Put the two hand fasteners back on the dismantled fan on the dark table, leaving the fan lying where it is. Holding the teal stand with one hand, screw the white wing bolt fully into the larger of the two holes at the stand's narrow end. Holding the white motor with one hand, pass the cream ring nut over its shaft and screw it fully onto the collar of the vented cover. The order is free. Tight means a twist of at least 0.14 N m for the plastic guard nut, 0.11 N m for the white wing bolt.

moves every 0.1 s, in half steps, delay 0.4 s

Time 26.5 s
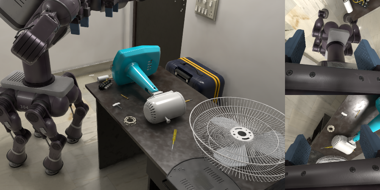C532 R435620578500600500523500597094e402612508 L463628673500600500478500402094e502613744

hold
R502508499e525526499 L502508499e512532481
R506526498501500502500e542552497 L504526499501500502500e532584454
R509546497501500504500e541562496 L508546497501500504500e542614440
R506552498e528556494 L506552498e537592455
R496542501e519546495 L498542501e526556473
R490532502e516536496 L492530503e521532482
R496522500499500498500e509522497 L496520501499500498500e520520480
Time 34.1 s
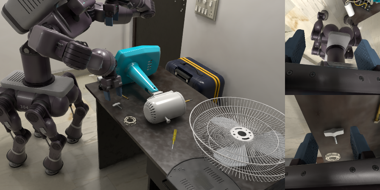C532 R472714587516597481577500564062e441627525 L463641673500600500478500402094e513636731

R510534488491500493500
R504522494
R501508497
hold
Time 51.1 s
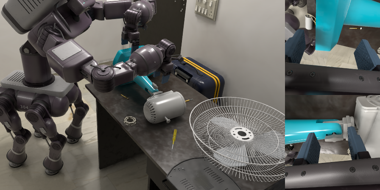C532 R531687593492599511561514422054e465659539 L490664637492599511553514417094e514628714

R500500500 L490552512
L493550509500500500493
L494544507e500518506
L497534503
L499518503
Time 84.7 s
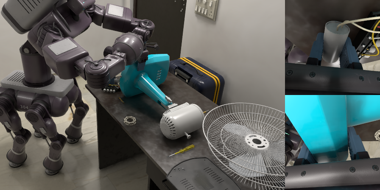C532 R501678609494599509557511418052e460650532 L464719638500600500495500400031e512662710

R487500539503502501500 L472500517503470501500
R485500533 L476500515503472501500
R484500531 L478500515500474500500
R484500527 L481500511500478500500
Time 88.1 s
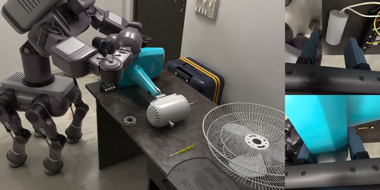C532 R492678634495599510550511414051e473653549 L450711648506599491547489412050e502686715

hold
hold
R497500503503498501524 L500500500
hold
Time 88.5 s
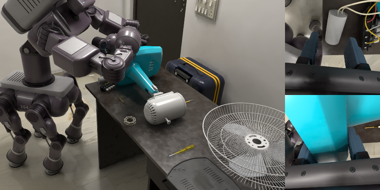C532 R490678639495599510550511414051e475654552 L450711648506599491547489412050e502686715

hold
hold
hold
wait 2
R502480499
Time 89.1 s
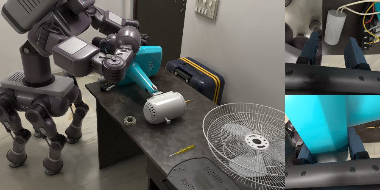C532 R489678639495599510550511414057e475654552 L450711648506599491547489412050e502686715

R504450494
R507420489e504430492
R510404481e500408487
R526416461e488428474
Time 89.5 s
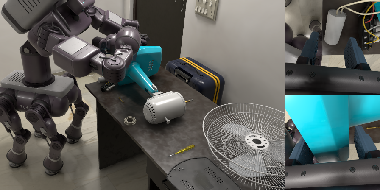C532 R489677640494599511551512415075e475653552 L450711648506599491547489412050e502686715

R547452431e473462457
R565484410497498499500e460462442
R569498402493494492500e459468447
R567500403489490487500e465484457
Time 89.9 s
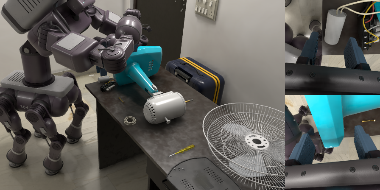C532 R491661637495599511551512415075e475642551 L450711648506599491547489412050e502686715

R569510402486490486500e470496464
R572512401484488485500
R569510404483486483500
R569512402482486481500
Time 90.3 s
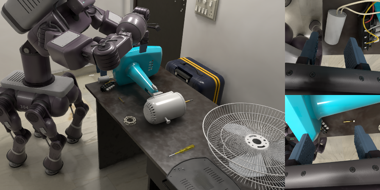C532 R505658616499600506554506416075e467634538 L450711648506599491547489412050e502686715

R570518402480486480493
R571518404479484478500
R571516404479484478500
R571518404479484478500e478498480
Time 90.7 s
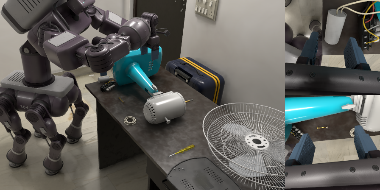C532 R520660595510599495562490422075e461633532 L450711648506599491547489412050e502686715

R571520404479484478500
R570520406479484478493
R569522404481484477500
R572526405481484477493
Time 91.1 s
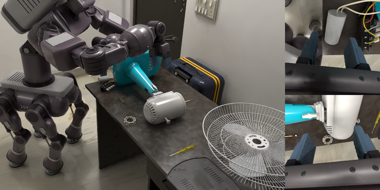C532 R534664575525595483567470432068e457634528 L450711648506599491547489412050e502686715

R570524406482484479500
R569526409482486481493
R568528407485488482500
R566532412486490484496
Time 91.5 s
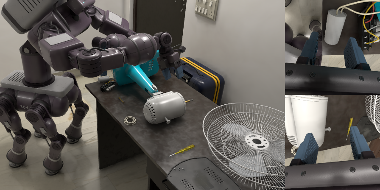C532 R546667557539589475568454444055e454635526 L450711648506599491547489412050e502686715

R563532415488490485500e512516510
R553528429491492488500
R543524442495496493500
R528518466
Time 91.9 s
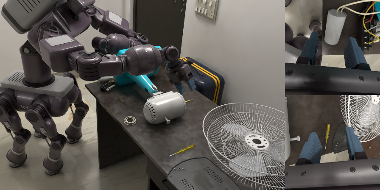C532 R562674535553579468566438458043e454640526 L450711648506599491547489412050e502686715

R514510486
hold
hold
hold
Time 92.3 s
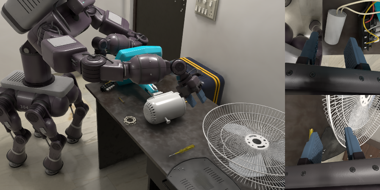C532 R570678523557575467565434463043e457642528 L450711648506599491547489412050e502686715

hold
hold
R501500504
hold
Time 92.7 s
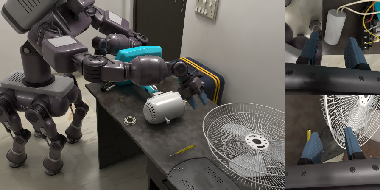C532 R571679522558575467565433463043e458642529 L450711648506599491547489412050e502686715

hold
hold
R508520493
R517544487
R524558485
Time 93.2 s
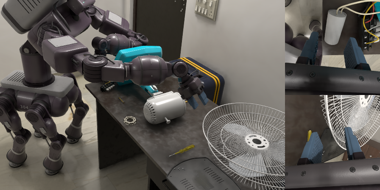C532 R571679522558575467565433463043e458643529 L450711648506599491547489412050e502686715

R528552483499500498500
R526540484
R520532486
R512518493
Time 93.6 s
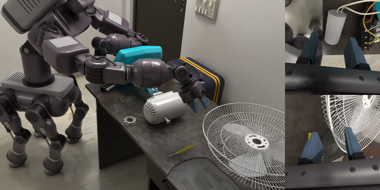C532 R573685521558575467565434463043e459645531 L450711648506599491547489412050e502686715

hold
hold
R499500498500500500497
hold
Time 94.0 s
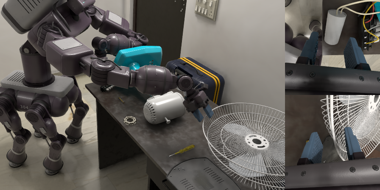C532 R578693518558574467565433463043e465650537 L450711648506599491547489412050e502686715

hold
hold
R500500500500500500497
R500500500
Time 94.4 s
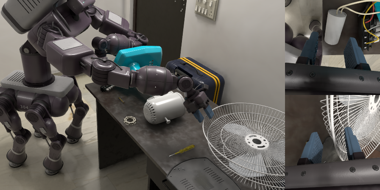C532 R578693518558574467565433463043e465650537 L450711648506599491547489412050e502686715

R500500500500500500497
hold
R500500500500500500497
hold
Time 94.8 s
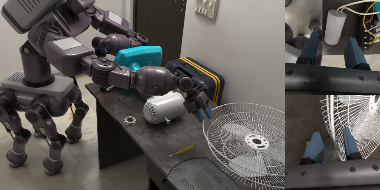C532 R578693518558574467565433463037e465650537 L450711648506599491547489412050e502686715

R500500500500500500497
hold
R500500500500500500497
hold
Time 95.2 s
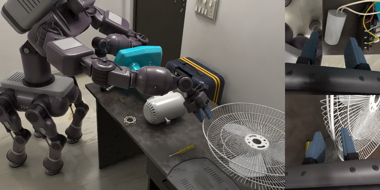C532 R578693518558574467565433463031e465650537 L450711648506599491547489412050e502686715

R500500500500500500497
hold
R500500500500500500497
hold
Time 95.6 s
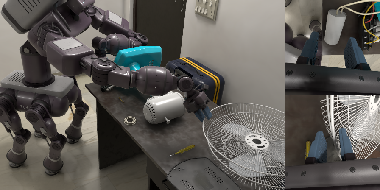C532 R578693518558574467565433463025e465650537 L450711648506599491547489412050e502686715

R500500500500500500497
hold
R500500500500500500497
hold
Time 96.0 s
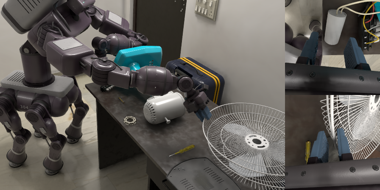C532 R578693518558574467565433463019e465650537 L450711648506599491547489412050e502686715

R500500500500500500497
hold
R500500500500500500497
hold
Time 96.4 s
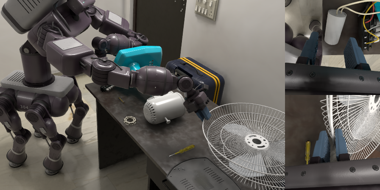C532 R578693518558574467565433463014e465650537 L450711648506599491547489412050e502686715

R500500500500500500497
hold
hold
R498502501501502502507
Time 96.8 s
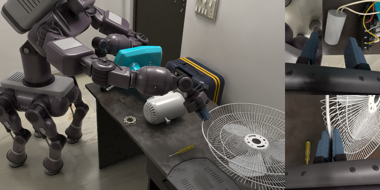C532 R578693518558574467565433463006e465650537 L450711648506599491547489412050e502686715

hold
R493500505
R489500510
R482502520
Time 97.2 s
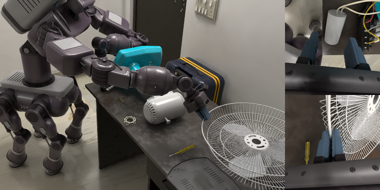C532 R578693518559574466564432464004e465650537 L450711648506599491547489412050e502686715

R479502525
R475502526
R474500527
R475500526
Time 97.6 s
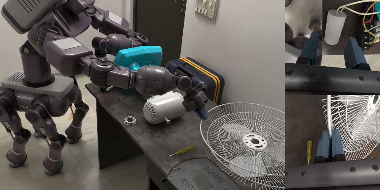C532 R577693519558574466564433463005e464650536 L450711648506599491547489412050e502686715

R479500523
R485502518
R490502512
R494502507
